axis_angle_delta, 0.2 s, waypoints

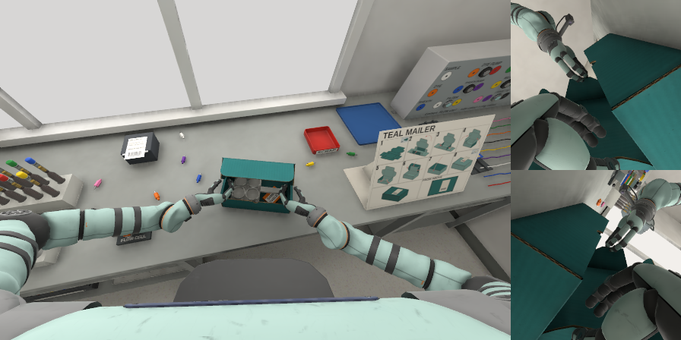R 393 -130 109, 98 4 -21, -1 99 12, 24, tips 13 20 104, 18 57 105, 3 57 105. L 423 97 110, 93 -30 -20, 28 95 -12, 24, tips 12 -21 105, 18 -58 105, 3 -57 105. Base. Head -1 55. Camera 67 -2 696, 57 -1 -82, -3 -100 0

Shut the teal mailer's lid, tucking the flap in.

right position: -0.1 -0.3 1.4; rotation: 0.20 0.98 -0.08 6.0; gripper: 2.4; thumb: 0.0 -0.1 0.0; index: 0.0 0.0 -0.1; middle: 0.0 0.0 0.0
left position: 0.0 0.3 1.4; rotation: 0.07 1.00 0.00 6.1; gripper: 2.5; thumb: 0.0 0.0 0.0; index: 0.0 0.0 0.0; middle: 0.0 0.1 -0.1
base: 0.0 0.0 0.0
